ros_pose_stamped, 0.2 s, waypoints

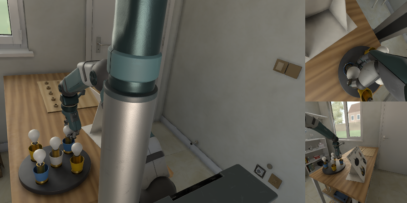R 671 37 155, 58 15 -80, -77 -20 -60, 38, tips 15 19 124, 22 72 125, 4 72 125. Base. Camera -235 280 796, 71 -55 -44, -55 -82 14
pose: {position: {x: 0.6709, y: 0.0371, z: 0.1550}, orientation: {x: -0.749, y: 0.581, z: -0.195, w: 0.251}}
gripper: {position: 0.0383}
thumb: {thumb_x: 0.0153, thumb_y: 0.0185, thumb_z: 0.1242}
index: {index_x: 0.0217, index_y: 0.0719, index_z: 0.1253}
middle: {middle_x: 0.0042, middle_y: 0.0718, middle_z: 0.1247}
base: {forward: 0.0000, left: 0.0000, turn_left: 0.000}

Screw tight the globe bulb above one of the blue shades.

pose: {position: {x: 0.6714, y: 0.0375, z: 0.1542}, orientation: {x: -0.749, y: 0.582, z: -0.195, w: 0.251}}
gripper: {position: 0.0344}
thumb: {thumb_x: 0.0154, thumb_y: 0.0175, thumb_z: 0.1242}
index: {index_x: 0.0217, index_y: 0.0709, index_z: 0.1253}
middle: {middle_x: 0.0042, middle_y: 0.0707, middle_z: 0.1247}
